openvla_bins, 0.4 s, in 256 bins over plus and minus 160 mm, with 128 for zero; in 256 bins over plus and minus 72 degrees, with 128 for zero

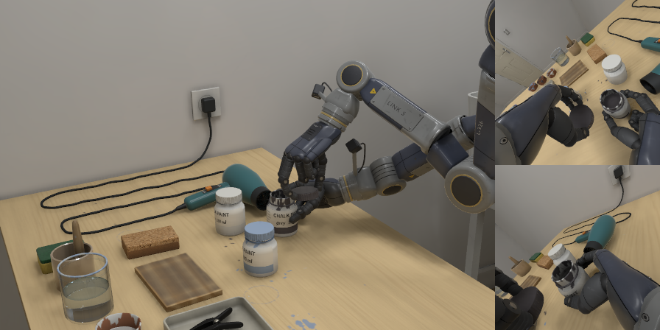R 77 102 1444, -73 58 -37, -59 -26 77, 56, tips 16 10 124, 25 81 125, 10 81 125, -10 43 56, -22 42 51. L 114 47 1352, 5 93 35, 91 -19 38, 46, tips 15 -16 124, 27 -76 125, 3 -76 125, -10 -43 56, -22 -42 51. Camera 647, -5 -94 -35

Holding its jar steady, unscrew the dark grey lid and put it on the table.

128 128 128 128 128 128 108 128 128 128 128 128 128 128 128 128 128 128 128 128 128 128 157 170 98 131 170 144 82 128 128 128 128 128 128 128 128 128 128 128 128 128 128 128
